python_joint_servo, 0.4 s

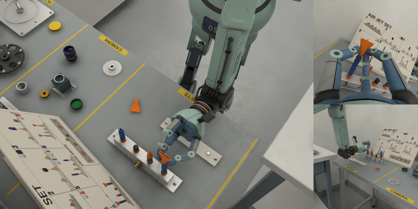R joints -7 53 107 25 -85 86, 671 -16 134, 95 -30 11, -30 -95 -5, 8, tips 0 -23 147, 7 4 146, -5 3 146. Torso joints 289. Camera 919 58 842, -46 -17 -87, -35 94 0
arm.servo_j([-0.126, 0.918, 1.868, 0.433, -1.478, 1.508])
arm.gripper.move(0.008)
arm.move_thumb(0.000, -0.023, 0.147)
arm.move_index(0.007, 0.004, 0.146)
arm.move_middle(-0.005, 0.003, 0.146)
torso.move(0.289)

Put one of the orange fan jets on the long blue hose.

arm.servo_j([-0.126, 0.931, 1.857, 0.433, -1.479, 1.509])
arm.gripper.move(0.000)
arm.move_thumb(0.000, -0.013, 0.143)
arm.move_index(-0.003, -0.002, 0.139)
arm.move_middle(0.006, -0.004, 0.139)
